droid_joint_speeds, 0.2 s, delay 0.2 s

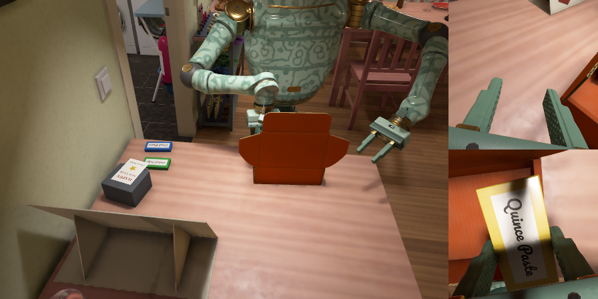R joints 60 41 -64 109 97 -117 99, 466 -191 119, 13 0 -99, -1 -100 0, 57. L joints 99 35 -125 76 2 24 74, 626 110 173, 40 -77 -51, -89 -46 0, 46. Torso joints 352. Base. Camera 1371 -395 826, -78 6 -63, 8 100 -1

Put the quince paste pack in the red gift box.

[-0.02, -0.04, 0.01, -0.06, -0.05, 0.05, -0.02, 0.50, 0.00, 0.00, 0.00, -0.01, 0.00, 0.01, 0.00, 0.58, 0.000, 0.000, 0.000, 0.00]
